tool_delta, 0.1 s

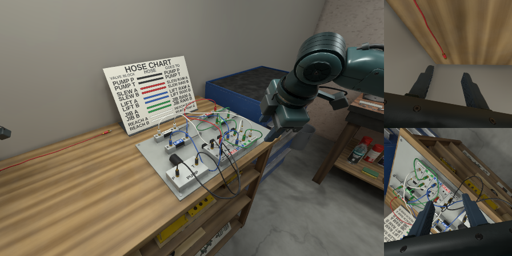R 199 248 363, -1 91 41, 0 41 -91, 50. L -665 322 323, -63 76 -12, 22 2 -98, 50. Base. Head 0 34. Camera 1344, 0 56 83, 100 0 0

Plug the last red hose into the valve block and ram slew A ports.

R500500500 L473498543501489502500
